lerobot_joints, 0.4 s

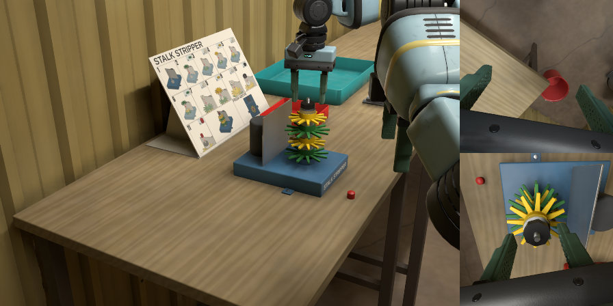R joints -8 135 38 83 125 -84 123, 548 -389 210, 0 0 -100, 98 -22 0, 54. L joints 138 18 -67 97 -70 115 -93, 428 57 287, 0 0 -100, 0 100 0, 110. Torso joints 342. Base. Camera 586 820 629, 11 -90 -42, -99 -12 -2
{"right_j1.pos": -7.7, "right_j2.pos": 135.3, "right_j3.pos": 37.6, "right_j4.pos": 83.1, "right_j5.pos": 124.7, "right_j6.pos": -84.2, "right_j7.pos": 122.8, "right_grip.pos": 49, "left_j1.pos": 137.6, "left_j2.pos": 17.9, "left_j3.pos": -66.7, "left_j4.pos": 96.8, "left_j5.pos": -69.6, "left_j6.pos": 115.1, "left_j7.pos": -93.3, "left_grip.pos": 100, "t1.pos": 341.8, "forward.pos": 0.0, "left.pos": 0.0, "turn_left.pos": 0.0}

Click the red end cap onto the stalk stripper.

{"right_j1.pos": -1.9, "right_j2.pos": 133.8, "right_j3.pos": 37.7, "right_j4.pos": 95.4, "right_j5.pos": 124.9, "right_j6.pos": -82.8, "right_j7.pos": 129.4, "right_grip.pos": 41, "left_j1.pos": 137.6, "left_j2.pos": 17.9, "left_j3.pos": -66.7, "left_j4.pos": 96.7, "left_j5.pos": -69.6, "left_j6.pos": 115.1, "left_j7.pos": -93.4, "left_grip.pos": 100, "t1.pos": 341.8, "forward.pos": 0.2, "left.pos": 0.1, "turn_left.pos": 0.0}
